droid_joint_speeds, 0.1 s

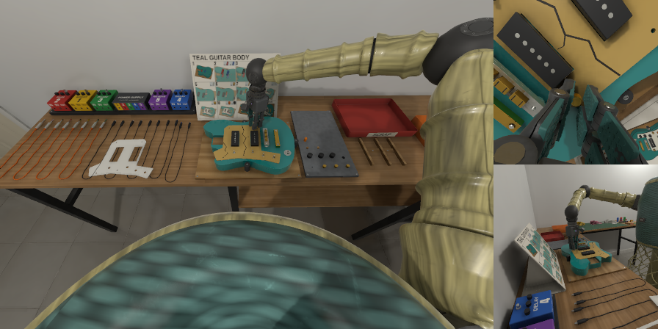R joints 107 21 66 98 -77 -70 -57, 734 41 88, 0 0 -100, 79 61 0, 15. Torso joints 648. Base. Head 7 55. Camera 122 8 636, 57 7 -82, 12 -99 0

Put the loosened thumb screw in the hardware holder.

[0.00, 0.00, 0.00, 0.00, 0.00, 0.00, 0.00, 0.87, 0.000, 0.000, 0.000, 0.00, 0.00, 0.00]
